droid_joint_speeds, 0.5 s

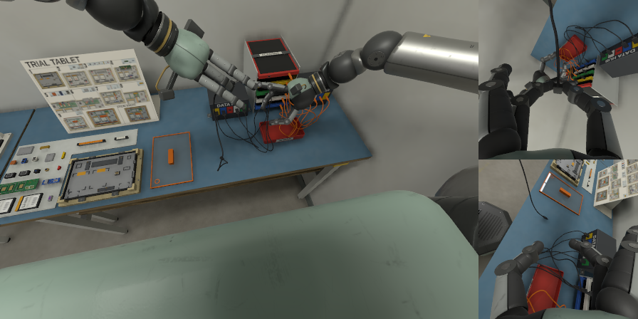R joints 106 70 -115 112 -37 33 112, 504 -187 230, 7 77 -64, 83 31 47, 40, tips 0 -33 145, 23 101 130, 0 25 147, -23 102 129. L joints 135 33 -119 118 -26 25 48, 474 -46 380, 8 -63 -77, 83 47 -30, 8, tips 0 14 143, 23 -78 145, 0 -12 146, -23 -84 143. Torso joints 791. Base. Camera 119 -14 659, 47 -9 -88, -19 -98 0

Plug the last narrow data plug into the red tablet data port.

[-0.34, -0.11, -0.01, -0.17, 0.14, 0.19, 0.73, 0.72, 0.000, 0.011, -0.001, 0.000, 0.000, 0.000, 0.000, 0.000, -0.001, 0.000, 0.003, -0.001, 0.22, -0.04, -0.03, -0.10, 0.05, 0.27, -0.75, 1.00, 0.000, 0.000, 0.000, 0.000, 0.000, 0.000, 0.000, 0.000, 0.000, 0.000, 0.000, 0.000, 0.002, 0.000, 0.000, 0.000]
